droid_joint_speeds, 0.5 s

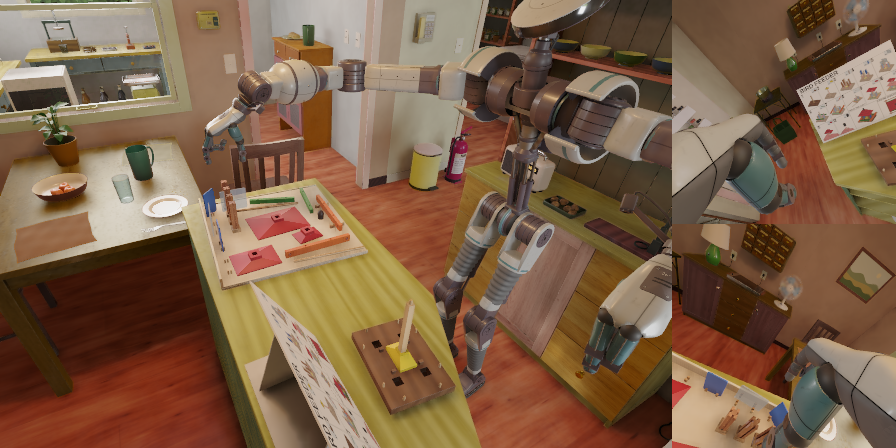R joints 94 54 -79 76 64 -60 35, 875 -453 269, 5 0 -100, 99 -15 5, 62, tips 22 0 154, 22 109 155, 9 55 93. L joints 110 93 -89 105 -103 66 -154, 579 633 348, 0 0 -100, -98 -20 0, 15, tips 21 -33 153, 23 -83 155, 8 -54 93. Torso joints 553. Base. Camera 1108 766 822, -40 -72 -56, -88 47 2

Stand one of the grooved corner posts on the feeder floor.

[-0.18, -0.05, -0.11, -0.08, -0.11, 0.27, 0.11, 0.71, 0.000, 0.030, -0.002, 0.002, -0.036, 0.000, 0.000, 0.000, 0.000, 0.01, 0.00, 0.01, 0.00, 0.01, 0.00, -0.01, 0.88, 0.000, 0.000, 0.000, 0.000, 0.000, 0.000, 0.000, 0.000, 0.000, -0.002, 0.000, 0.000, 0.000]
